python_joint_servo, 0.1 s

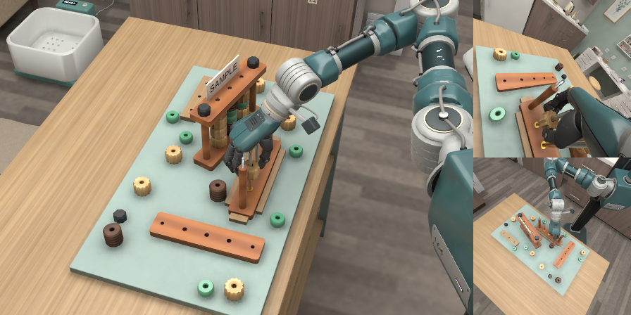R joints 79 114 -88 132 80 -44 12, 348 -374 106, 0 0 -100, 98 18 0, 32, tips 13 22 124, 25 68 125, 6 70 126, -10 43 56, -22 42 51. Torso joints 629. Base. Camera 553 494 1064, -14 -68 -72, -98 20 0
arm.servo_j([1.376, 1.995, -1.536, 2.312, 1.399, -0.773, 0.207])
arm.gripper.move(0.032)
arm.move_thumb(0.013, 0.022, 0.124)
arm.move_index(0.025, 0.068, 0.125)
arm.move_middle(0.006, 0.070, 0.126)
arm.move_ring(-0.010, 0.043, 0.056)
arm.move_little(-0.022, 0.042, 0.051)
torso.move(0.629)
base.move(0.000, 0.000, 0.000)

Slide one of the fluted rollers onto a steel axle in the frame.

arm.servo_j([1.367, 1.992, -1.552, 2.310, 1.380, -0.754, 0.215])
arm.gripper.move(0.018)
arm.move_thumb(0.014, 0.034, 0.122)
arm.move_index(0.024, 0.062, 0.124)
arm.move_middle(0.006, 0.063, 0.124)
arm.move_ring(-0.010, 0.042, 0.056)
arm.move_little(-0.021, 0.042, 0.051)
